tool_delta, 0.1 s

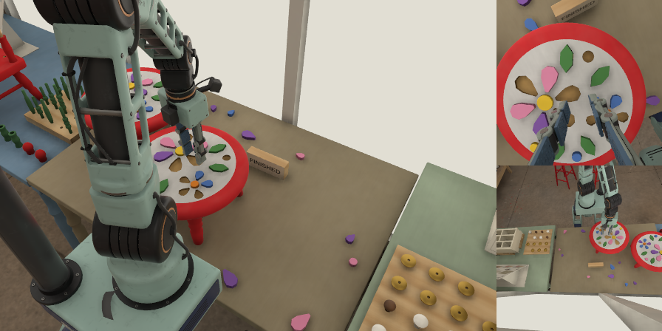R -141 702 712, 3 100 4, 74 0 -67, 35. Base. Camera 917, -1 73 69, 100 1 0

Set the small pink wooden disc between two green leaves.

R514553500499500497500 B500500500
